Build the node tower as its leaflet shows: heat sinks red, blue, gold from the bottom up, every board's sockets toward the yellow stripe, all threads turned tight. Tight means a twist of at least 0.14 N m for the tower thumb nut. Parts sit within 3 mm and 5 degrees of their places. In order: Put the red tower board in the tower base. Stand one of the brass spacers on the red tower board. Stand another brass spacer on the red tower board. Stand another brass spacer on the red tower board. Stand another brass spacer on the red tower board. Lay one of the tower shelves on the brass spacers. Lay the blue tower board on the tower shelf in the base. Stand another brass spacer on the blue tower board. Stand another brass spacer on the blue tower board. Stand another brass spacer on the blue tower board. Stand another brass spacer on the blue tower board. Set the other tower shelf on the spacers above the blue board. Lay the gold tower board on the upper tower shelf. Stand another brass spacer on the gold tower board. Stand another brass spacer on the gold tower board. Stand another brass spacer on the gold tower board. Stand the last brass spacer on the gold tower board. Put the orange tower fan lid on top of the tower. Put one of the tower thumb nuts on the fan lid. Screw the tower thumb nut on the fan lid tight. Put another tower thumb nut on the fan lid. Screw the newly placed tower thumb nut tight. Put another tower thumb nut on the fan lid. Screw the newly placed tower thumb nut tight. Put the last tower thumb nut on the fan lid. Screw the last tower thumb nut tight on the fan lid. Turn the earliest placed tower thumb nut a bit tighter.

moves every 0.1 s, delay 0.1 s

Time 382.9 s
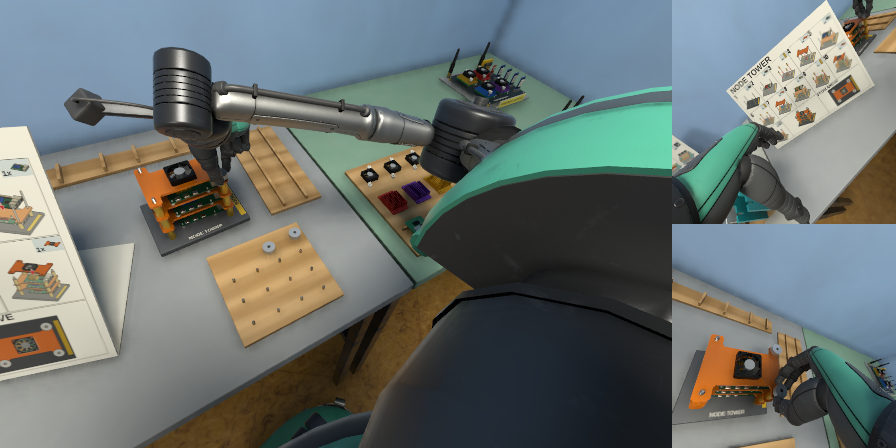C551 R461590345500600502481498598015t514532624i524561625m506562625r490543556l478542551e549558336 L376566221501600500530500405096t515512623i521394624m504394625r487393622l472396602e428510128 E454546

R501497501500448500500t499499500i500502500m500502500e546472496
R501497501500447500500i500503500m500503500
R502497501499447500500t500498499i500503500m500504500
R501497501499449500500i500503500
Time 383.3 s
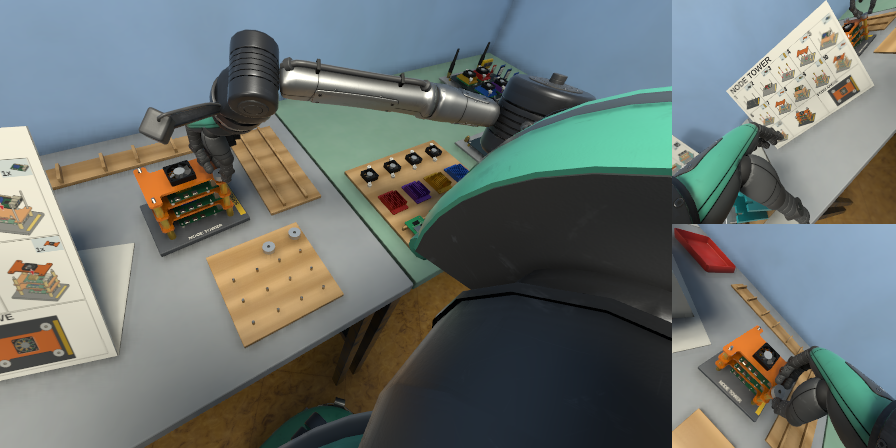C551 R461589345500600501421499562019t514530624i524563625m506564625r490543556l478542551e566548334 L376566221500600500530500404096t515512623i521394624m504394625r487393622l472396602e428510128 E454546

R500498501499451501500t500497500i500503500r500499502l500499501
R500499501499451501500m500501500r500497503l501498505
R500499501499450501500r500499505l500499503
R500500501499448500500t501499500i500501500m501501500r500499503l501498503
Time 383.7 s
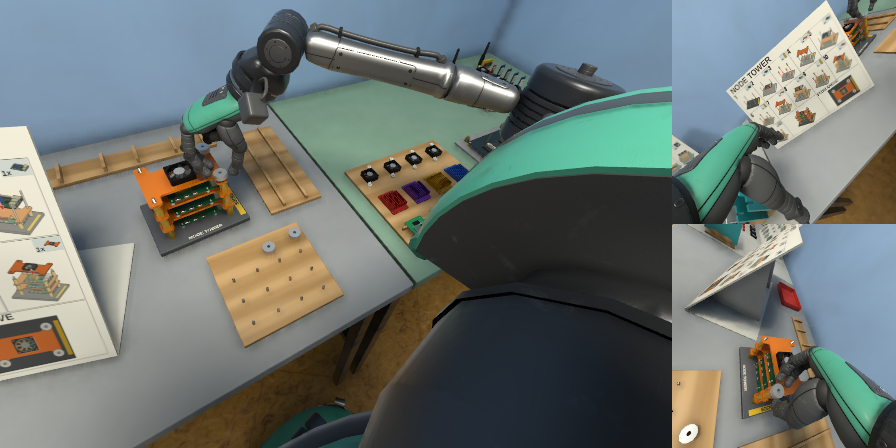C551 R462588345499600500400499503024t514528624i524566625m506567625r490542557l478541552e568546334 L376566221500600500530500404096t515512623i521394624m504394625r487393622l472396602e428510128 E454546

R499501501499446500500t501499500r500500502l501498503
R499502500499446500500r500501504
R499502499499446500500r500500504l500500502
R499502499500448500500r500500502l500500502e448500504
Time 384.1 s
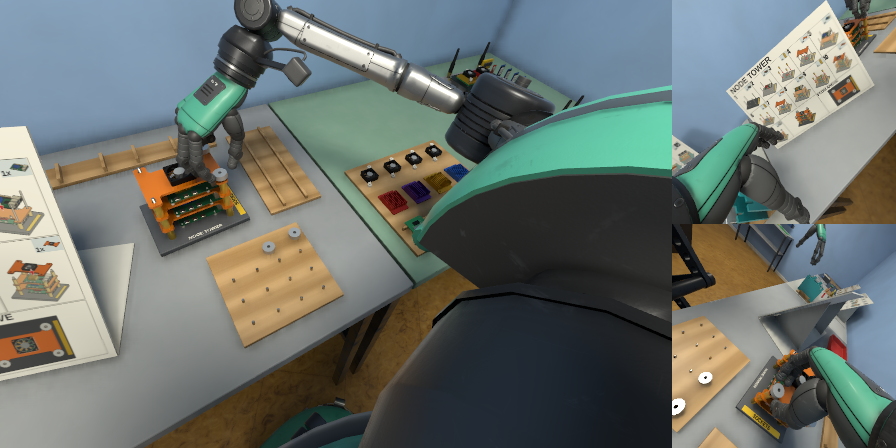C551 R461588346499600498433498426027t515526624i524568625m507568625r490541562l479538557e552552337 L376566221500600500530500404096t515512623i521394624m504394625r487393622l472396602e428510128 E454546

R499502500500453499500r500500502
R500502500501467499500r500499501
R500501500501484499500r500499501l500501501
Rr500499501
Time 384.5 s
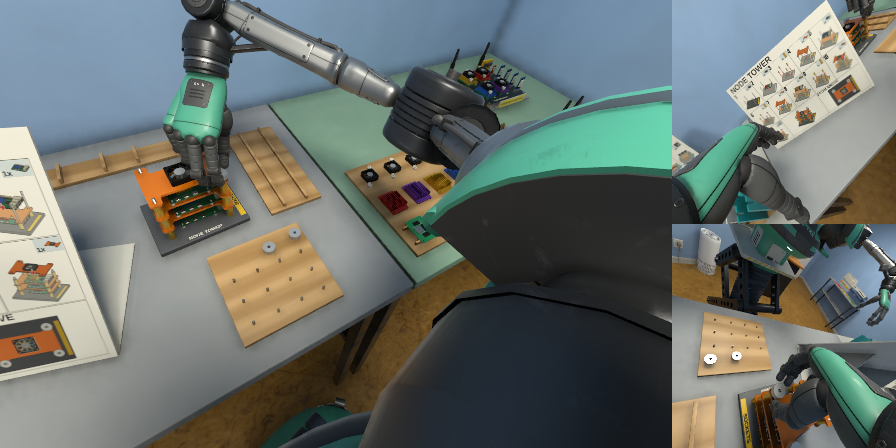C551 R461589346499600497492497400027t515526624i524568625m507568625r490541565l479538559e533552338 L376566221500600500530500405096t515512623i521394624m504394625r487393622l472396602e428510128 E454546

hold
R501500500
hold
Rt500502500i500498500m500498500
Rt500504500i500496500m500496500
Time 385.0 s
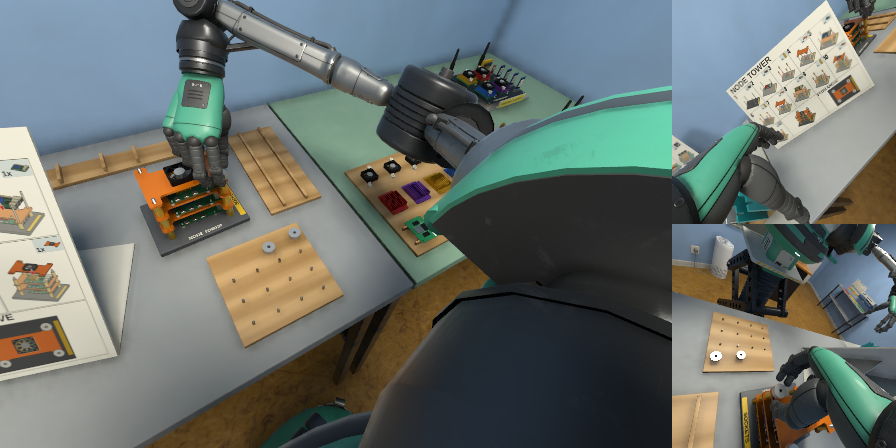C551 R461589346500600498496498400027t515526624i524568625m507568625r490540566l478539560e532551338 L376566221500600500530500405096t515512623i521394624m504394625r487393622l472396602e428510128 E454546

R501500500i500496500e503495502
Rt500504500i500495500m500496500e503493503
R500500500500504500500t500501500i500499500m499500500
R500500500500517500500t500504499i499498499m499498499r500500499l500500499
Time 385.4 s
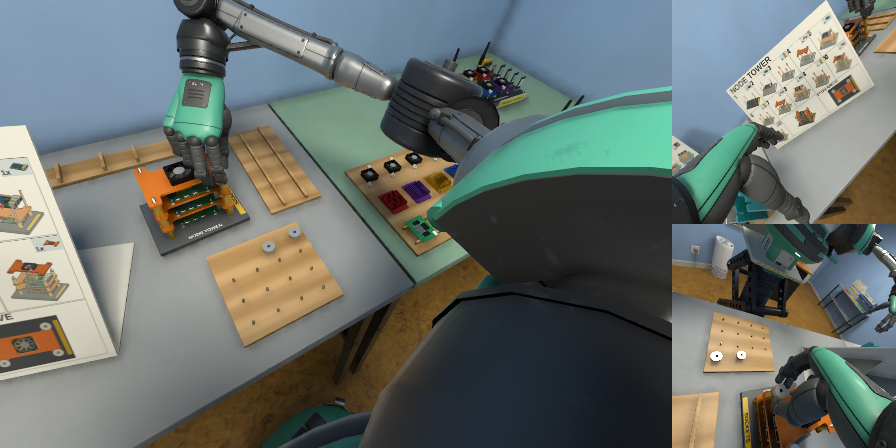C551 R461589346500600498496498400019t515530624i524563625m507564625r490540566l478539560e533550339 L376566221501600500530500404096t515512623i521394624m504394625r487393622l472396602e428510128 E454546

R501500500500532500500t500508498i499497499m500497499r500500497l501500497e532499501
R502500500500544500500t500506498e545502498
R502500500500551500500t501504499i500498499m500499500r500500497l501500497
R501500499500554501500t503504499i500497499m500498499r500500497l500500498
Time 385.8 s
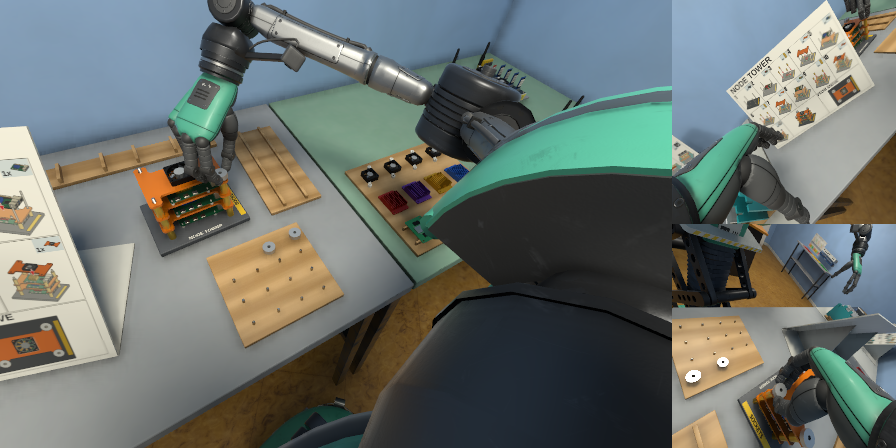C551 R461589346500600498447498415015t514532623i523563625m506562625r490540563l479539557e545550339 L376566221500600500530500404096t515512623i521394624m504394625r487393622l472396602e428510128 E454546

R501500499501554501500t503505499r500500497l500500498
R501500499501552501500t503507498i499496499m500497499r500500497l500501498
R500500499500551501500r500500497l501501498
R500500499500549501500t502508498i499494499m500496499l500501498
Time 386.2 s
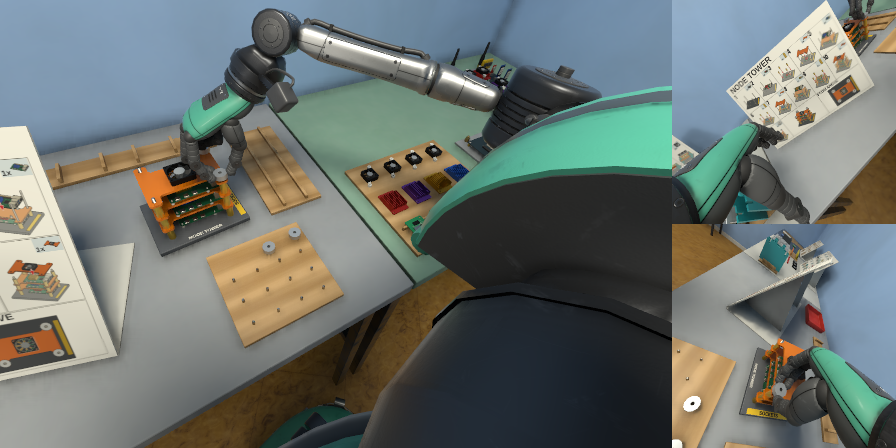C551 R461589346499600499405499468015t515533623i524563625m506562624r491540560l479540555e565547335 L376566221501600500530500404096t515512623i521394624m504394625r487393622l472396602e428510128 E454546

R500500499500548500500r500501498l500501498
R499500499501548500500t502508498e500496501
R499500499501550500500t503508498l500501498
R499500499501552501500r499501499
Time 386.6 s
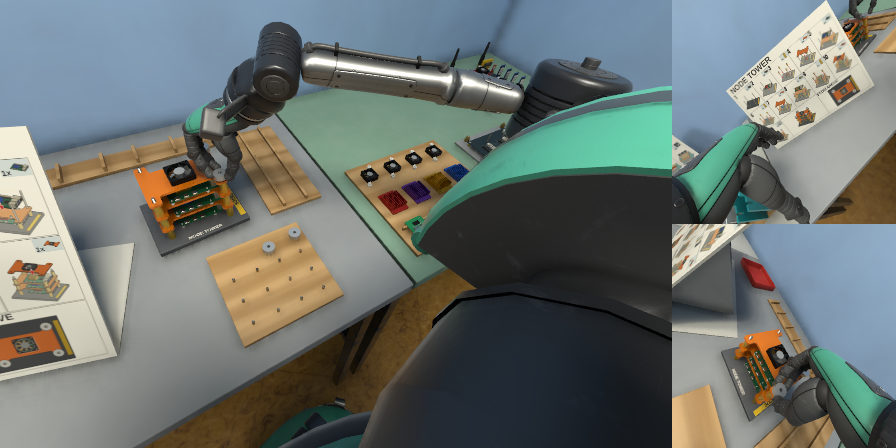C551 R461590345499600500411499546014t514533624i524562625m507562624r491541557l479541552e570544334 L376566221500600500530500404096t515512623i521394624m504394625r487393622l472396602e428510128 E454546

R499500499501554501500
R498500499500552500500
R498499500500547499500r500502499e451519505
R498499500501536499500
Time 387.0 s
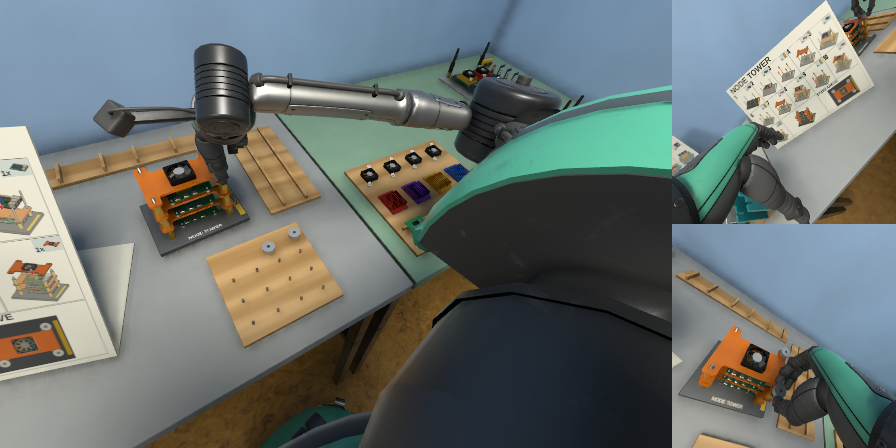C551 R461590345499600501466499594015t515532624i524562625m506561624r490541557l478542551e557551336 L376566221500600500530500404096t515512623i521394624m504394625r487393622l472396602e428510128 E454546

R499499499501518499500
hold
R499500500500501499500
hold
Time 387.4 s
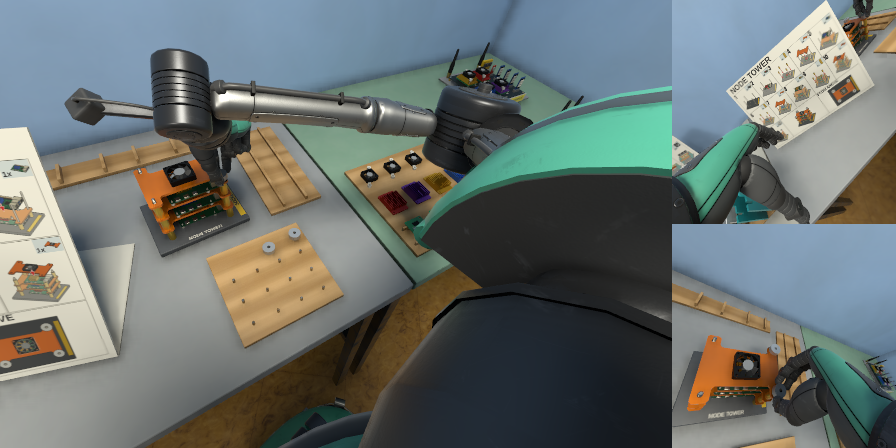C551 R461590345500600502490498599015t514532624i524562625m506561624r490543556l478542551e547555337 L376566221500600500530500405096t515512623i521394624m504394625r487393622l472396602e428510128 E454546

Rt504508498i499497499
R499499500500492500500t502504499i500498499m500498499
R500498500500476500500t500501500i500499500m500499500
R500497500499462499500t500499500i500501500m500501500
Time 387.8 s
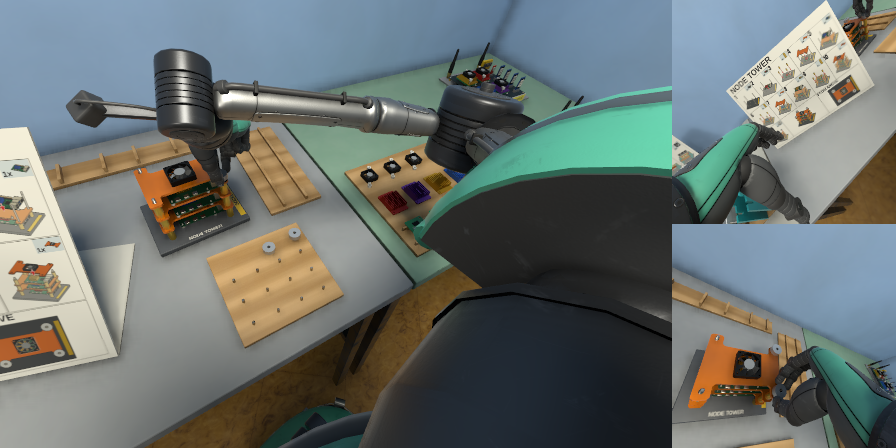C551 R461590345500600502482498598015t515532624i524562625m506561624r490543556l478542551e548554337 L376566221500600500530500404096t515512623i521394624m504394625r487393622l472396602e428510128 E454546

R501497500500452499500t500499500i500502500m500502500
R501497500500447500500t499498500i500503500m500503500
R502497500499447500500t500497500i500503500m500503500
R501497501499449501500i500503500m500503500
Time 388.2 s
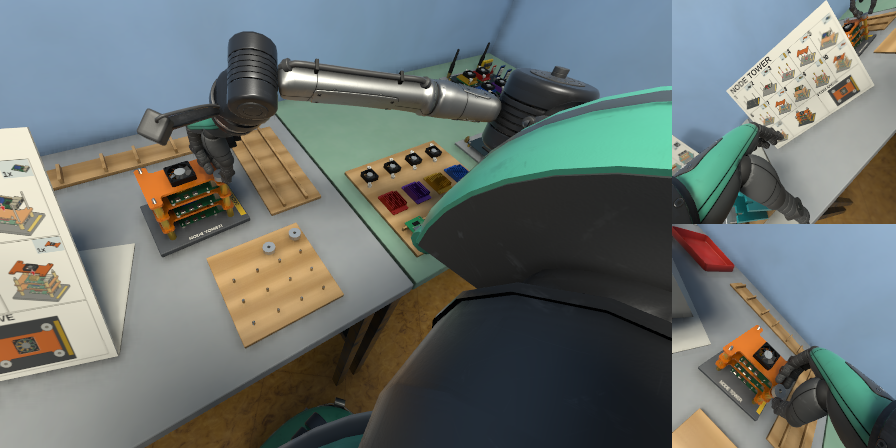C551 R461589345500600501422499563020t514530624i524565625m506564625r490543556l478542551e564547335 L376566221500600500530500404096t515512623i521394624m504394625r487393622l472396602e428510128 E454546

R501498502499451501500t500497500i500503500m500503500r500498504l500498504
R501499502499452501500r500499503l500499503
R500499502499451501500r500498507l500498505e488502505
R500500501499451500500
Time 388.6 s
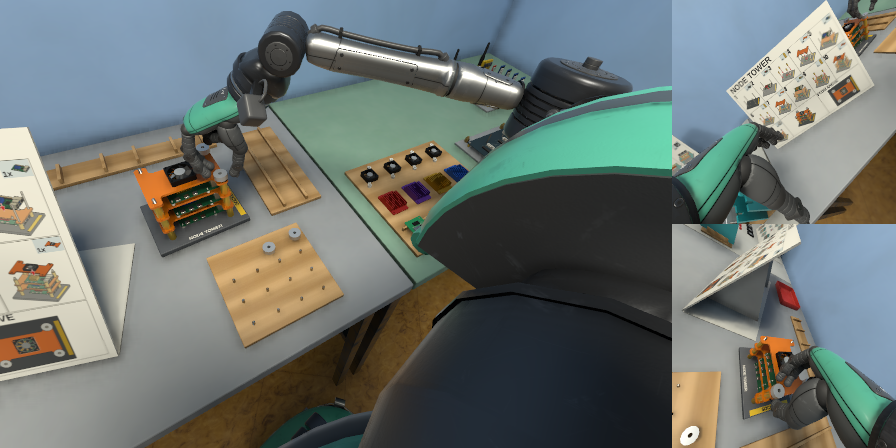C551 R462588345499600500400499496026t514526624i524568625m506567625r490542559l478540554e570543334 L376566221500600500530500404096t515512623i521394624m504394625r487393622l472396602e428510128 E454546

R499500501500449500500t501499500r500500504l500500502
R499502500500447500500r500500502l501500502
R499502500499445500500r500500502
R499502500499445500500
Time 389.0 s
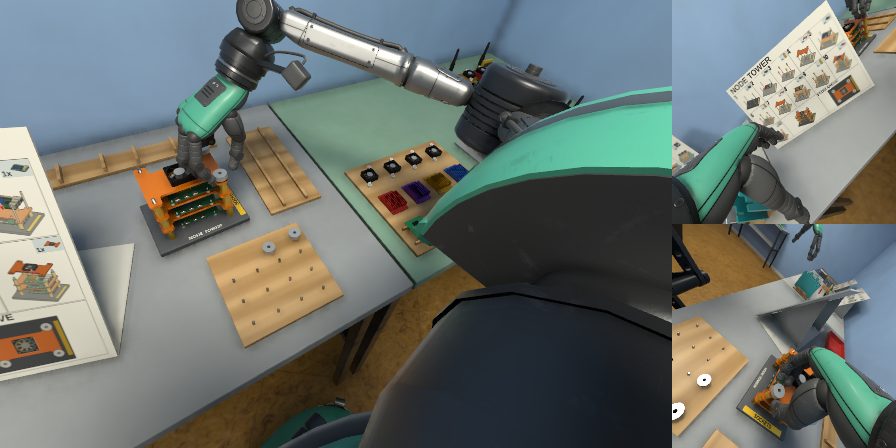C551 R461588346499600498430498429027t515526624i524568625m506568625r490541564l479539557e557548337 L376566221500600500530500404096t515512623i521394624m504394625r487393622l472396602e428510128 E454546

R499502500500450500500l500500502
R500502500500457499500r500500501e456496501
R500501500501472499500
R500500500501488499500
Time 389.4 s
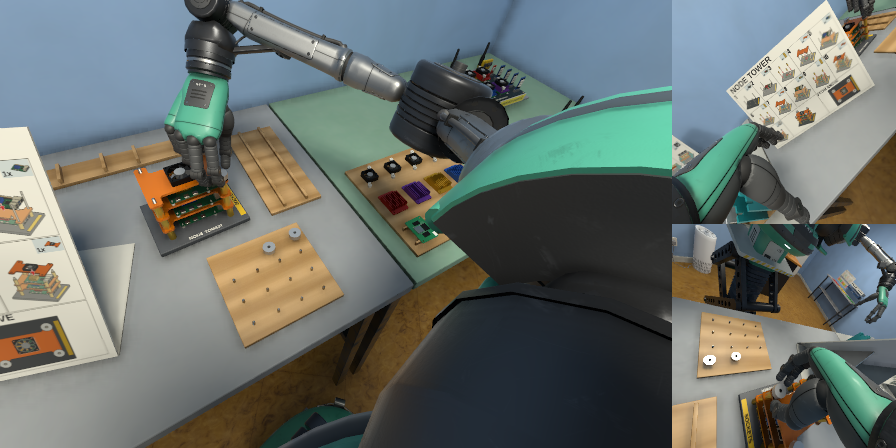C551 R461589346499600497491497400027t515526624i524568625m506568625r490541566l479539559e536550339 L376566221500600500530500405096t515512623i521394624m504394625r487393622l472396602e428510128 E454546

hold
R501500500
Rt500501500i500498500m500499500
Rt500504500i500495500m500496500
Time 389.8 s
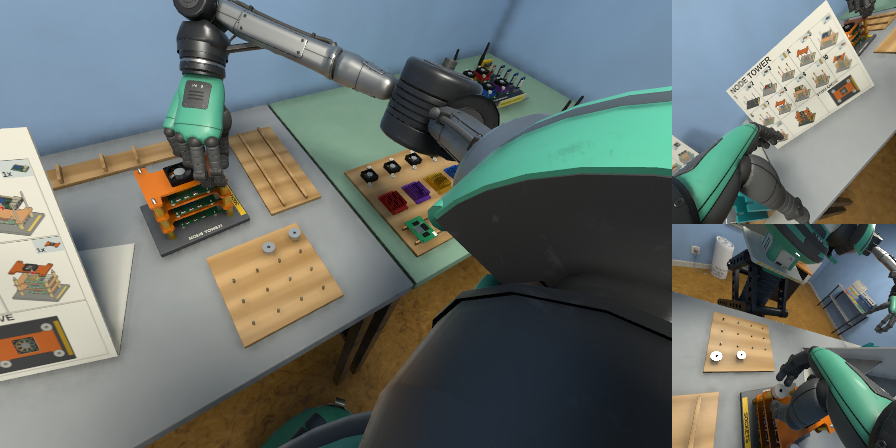C551 R461589346500600497496497400027t515526624i524568625m506568625r490541566l479539559e533549339 L376566221500600500530500405096t515512623i521394624m504394625r487393622l472396602e428510128 E454546

hold
R501500500500501500500t500504500i500495500m500496500
R501500500500502500500t500503500m500497500
R501500500500514500500t500501500i500499500m500499500
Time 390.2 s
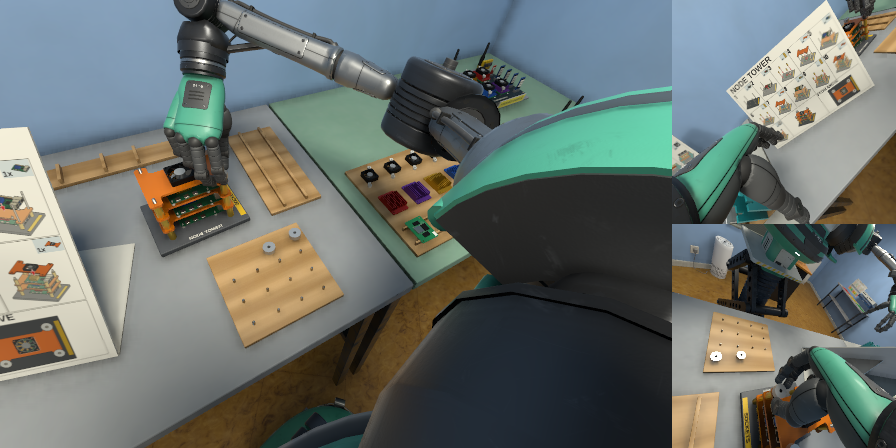C551 R461589346500600498495498400018t515530624i524562625m506563625r490541566l479539559e533549339 L376566221500600500530500405096t515512623i521394624m504394625r487393622l472396602e428510128 E454546

R501500500500529500500t500505499i499498499m500498499r500500498l500500499
R501500500500542500500t501509497i499496498m500496498r500500497l501500497
R501500500501550500500t501509497e551497497
R501500500501554501500t501509498i499495499m499495499r500500497l501501497
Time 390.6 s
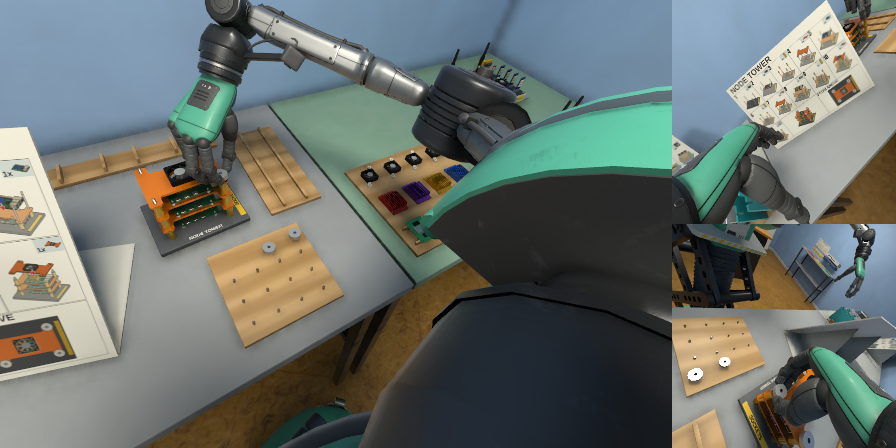C551 R461590346500600498451498413015t515532623i524561625m507563625r490541564l479539557e543550339 L376566221501600500530500404096t515512623i521394624m504394625r487393622l472396602e428510128 E454546

R501500500500554501500t501508498r500500497
R501499500500553501500m500495498l500500498
R500500500501551501500t501507498m500495498r500500497l500500498
R500500500501549501500l500500498
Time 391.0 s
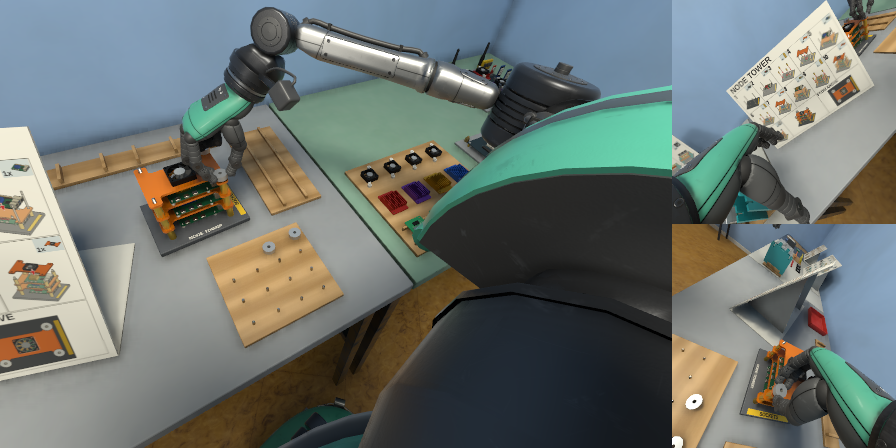C551 R462590345499600499404499473014t515533623i524561625m506562625r490540561l479540555e564546336 L376566221501600500530500404096t515512623i521394624m504394625r487393622l472396602e428510128 E454546

R500500500500548501500
R500500500500549500500r500501497l500501498
R500500500500552500500
R499500500501554501500
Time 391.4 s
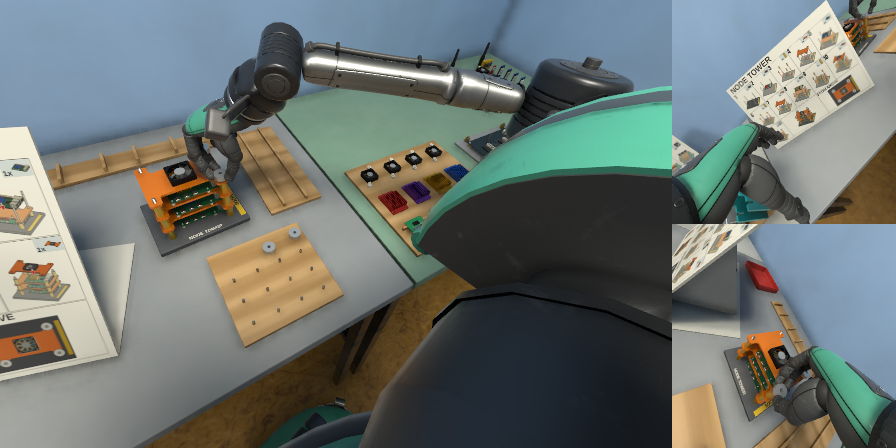C551 R461590345499600500410499543014t515533623i524561625m506562625r490541558l479541552e570543334 L376566221500600500530500404096t515512623i521394624m504394625r487393622l472396602e428510128 E454546

R499500500501555501500
R499500500500553500500t501506498r499501499l500501499
R499500500500548500500e453519505
R500499500500537499500r499502499
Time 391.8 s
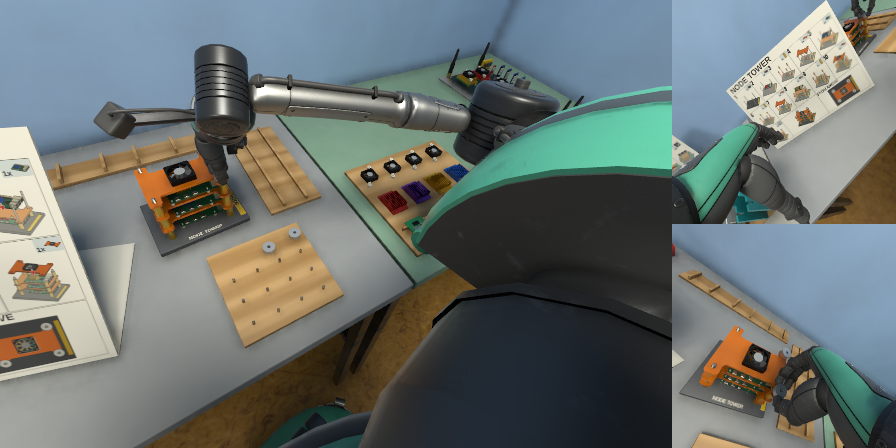C551 R461590345499600501466499594014t514533623i523561625m506562625r490542556l478542551e557552336 L376566221500600500530500404096t515512623i521394624m504394625r487393622l472396602e428510128 E454546

R500499500500519499500t502508498
Rt502506499m500497499
Rt503507499
R501500499500500500500t503508498m500496499
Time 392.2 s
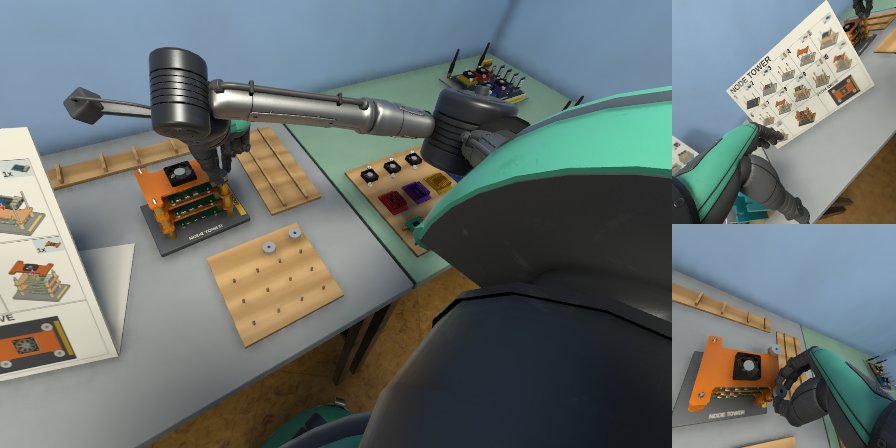C551 R461590345500600501490499599014t514532624i523560625m506562625r490543556l478542551e547555337 L376566221500600500530500405096t515512623i521394624m504394625r487393622l472396602e428510128 E454546

hold
Rt502506499i499497499m500497499
R501499500500494500500t501503499i500498499m500498499
R501497500500480500500t500501500i500499500m500499500
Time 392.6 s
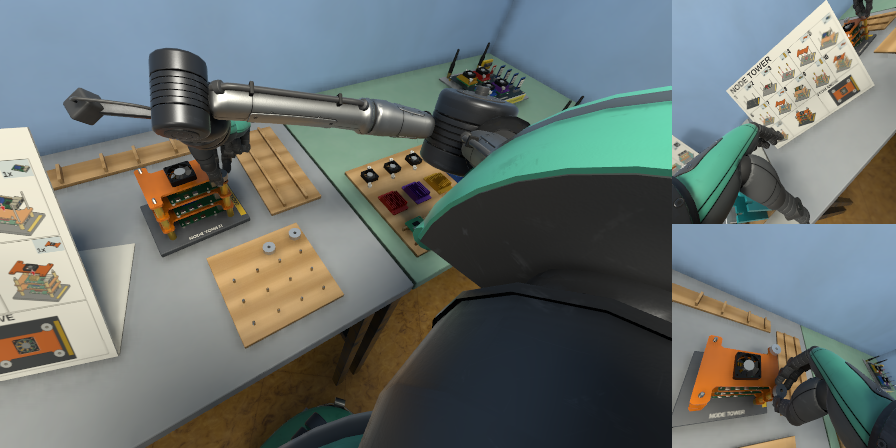C551 R461590345500600501489499599014t514532624i523561625m506562625r490543556l478542551e547555337 L376566221501600500530500405096t515512623i521394624m504394625r487393622l472396602e428510128 E454546

R501496500500466500500t500499500i500501500m500501500
R501495501500455500500t499499500i500501500m500502500
R501496500500450500500t499498500i500502500m500502500
R502498500500449500500t500498500i500503500m500503500
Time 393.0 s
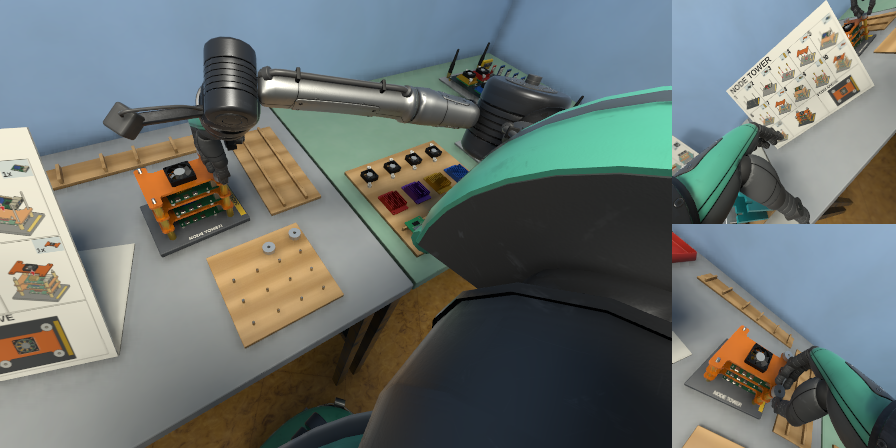C551 R461589345500600501440499580018t515531624i524563625m506564625r490543556l478542551e559550336 L376566221501600500530500404096t515512623i521394624m504394625r487393622l472396602e428510128 E454546

R501499501500449500500t500497500i500504500m500504500
R500500502499451501500
R500502502499454501500t500498500r500499502l500499501
R500503502499457501500i500501500r500498504l500498504
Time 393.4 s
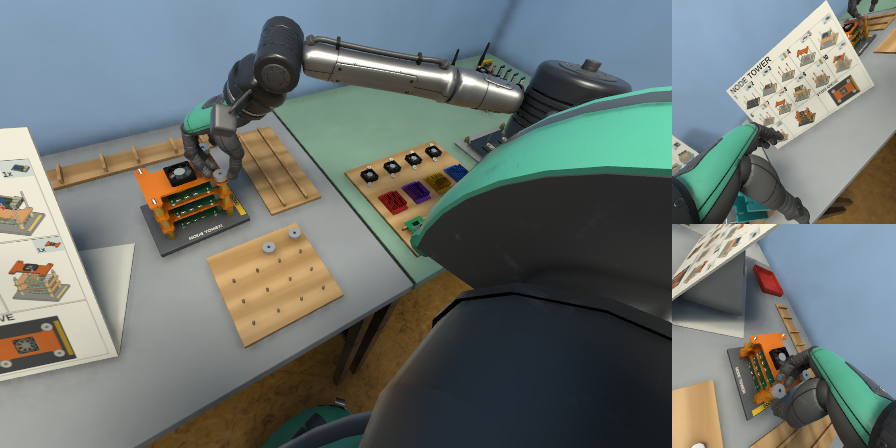C551 R462589345500600500402500520025t514528624i524567625m506568625r490543556l478542551e570544334 L376566221500600500530500404096t515512623i521394624m504394625r487393622l472396602e428510128 E454546

R500502501499463501500t501498500i500501500r501497505l501497504e490503504
R500501500499478501500r500499506l501499505
Rr500500504
R500500500500499500500r500501503l500500503
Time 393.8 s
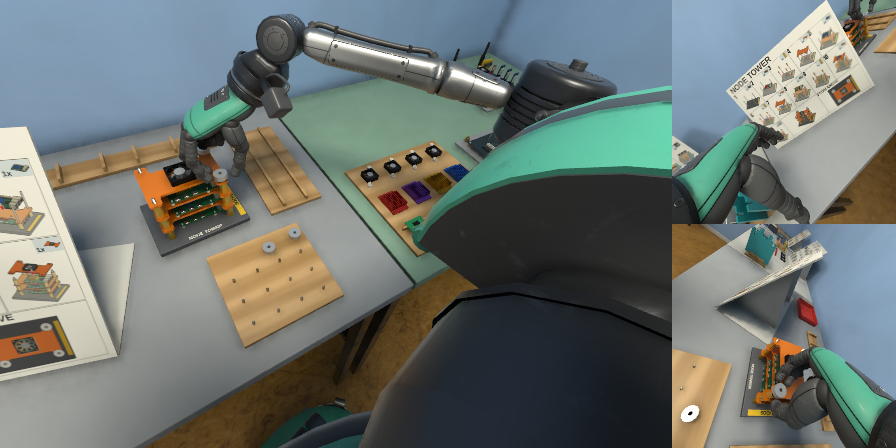C551 R462590345498600499403498477027t515526624i524568625m506568625r490541562l478539556e567545335 L376566221501600500530500404096t515512623i521394624m504394625r487393622l472396602e428510128 E454546

Rr500500502
Rt500503500i500496500m500497500r500499503l501499502
R500500499t500504500i500495500m500495500r500499502
Rt500504500i500494500m500495500
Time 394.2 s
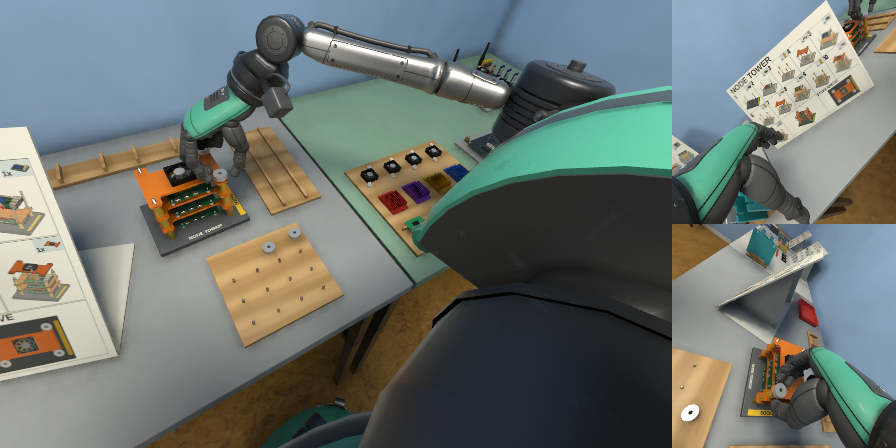C551 R461590345498600499403498477024t515527624i524566626m506566625r490540566l479539559e567545335 L376566221500600500530500404096t515512623i521394624m504394625r487393622l472396602e428510128 E454546

R500501499500501500500t500504500m500496500
R500501500500504500500t500503500m500499500
R500501500500517500500t500501499i499498499m500498499
R500500500500531500500t500506498i499496498m500496498r500500498l500501499
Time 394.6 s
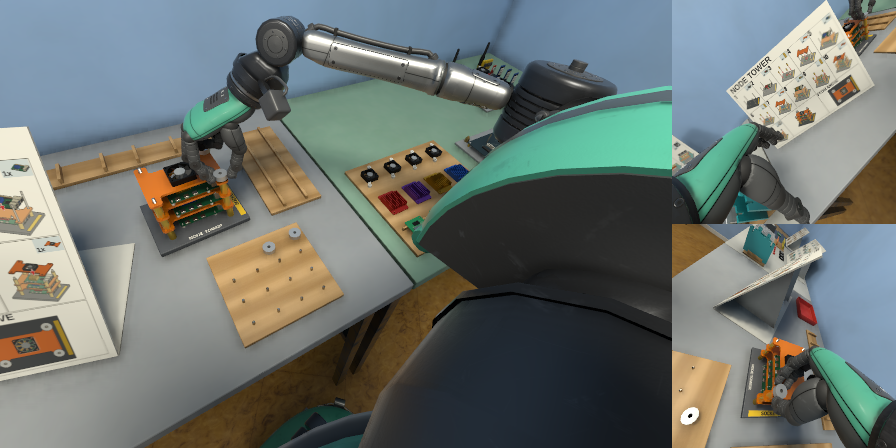C551 R461590345498600499402498483016t515531624i524562626m506563626r490540566l479539559e567545335 L376566221500600500530500405096t515512623i521394624m504394625r487393622l472396602e428510128 E454546

R500500499501541500500t501509497i499494498m500495497r500500497l500500497
R500500499501545500500t502512497i499494498m500494498l501500497
R499499500500548500500t503513496i499493498m500493497r500500497l501500497
R499499500500551500500t504514496i498492498m500492497r500500497
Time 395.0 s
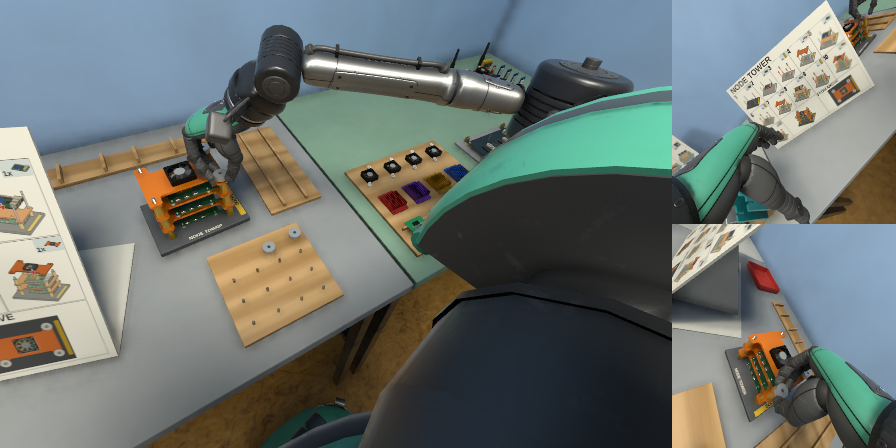C551 R461590345499600500409499541014t514533623i524560625m506562625r490540563l479539556e570544334 L376566221500600500530500405096t515512623i521394624m504394625r487393622l472396602e428510128 E454546

R498499500501552501500t504515495i498491497m500491496l500500498
R498499500501552500500i498492497r500500497l500500498e458521508
R499499500500548500500t505514496i498493498m500493497l500501498
R499499500500541500500t505513496i499494498r500501497l500501498
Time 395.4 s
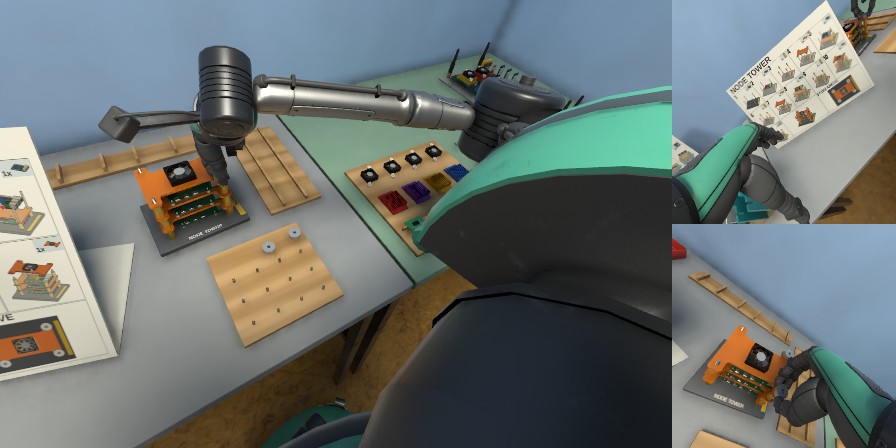C551 R461590345499600501461499592013t514533623i524559625m507562625r490540560l479539554e558551336 L376566221500600500530500404096t515512623i521394624m504394625r487393622l472396602e428510128 E454546

R501499500500525499500t503512496i499496498m499492497
Rt503511497i499497499l500501499
R502499499500502499500t504510497r500501499l500501499
hold
